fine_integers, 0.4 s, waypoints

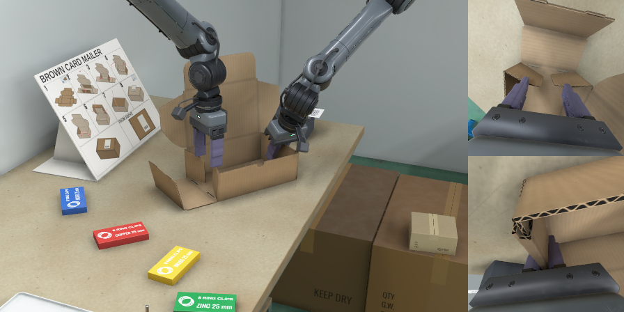R 384 -81 835, 47 1 -88, 1 100 2, 14. L 360 137 890, 0 0 -100, 100 -1 0, 67. Base. Camera -870 853 1517, 77 -50 -40, -54 -84 1
38375,-8071,83478,209,26490,226,1364,35998,13669,88998,22267,22142,-20,6691,0,0,0

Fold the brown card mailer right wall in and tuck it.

38327,-8148,82178,290,26516,81,1061,35692,13729,88495,22289,22142,-4,6728,20,4,2
